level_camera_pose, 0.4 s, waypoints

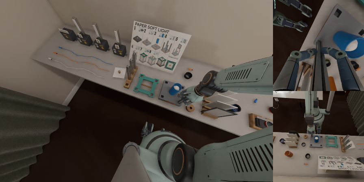R 319 577 165, 0 100 -1, 35 1 94, 16, tips 0 -13 145, 15 8 147, -15 8 146. Base. Camera 702, 0 93 36, 100 0 0
R580644291500600499535501594016t500500500i500500500m500500500 B500500500

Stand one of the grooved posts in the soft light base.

R580647291500600500535501594001t500507497i480495490m520496490
